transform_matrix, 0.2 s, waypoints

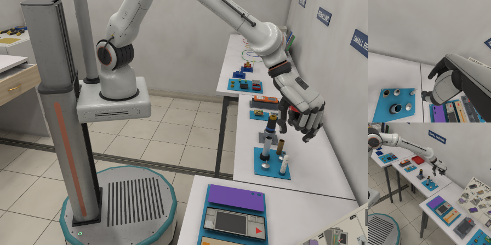R 590 -493 179, 0 -1 -100, 61 -79 1, 29, tips 21 32 177, 21 102 178, 9 62 105, -14 57 94, -30 56 85. Camera 97 -1083 621, 20 83 -52, 98 -21 3
matrix: 0.795 0.607 0.004 0.590 0.607 -0.795 -0.006 -0.493 0.000 0.007 -1.000 0.179; gripper: 0.029; thumb: 0.021 0.032 0.177; index: 0.021 0.102 0.178; middle: 0.009 0.062 0.105; ring: -0.014 0.057 0.094; little: -0.030 0.056 0.085

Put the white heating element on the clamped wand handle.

matrix: 0.795 0.607 0.004 0.589 0.607 -0.795 -0.006 -0.491 0.000 0.007 -1.000 0.159; gripper: 0.021; thumb: 0.021 0.038 0.177; index: 0.021 0.096 0.178; middle: 0.009 0.062 0.106
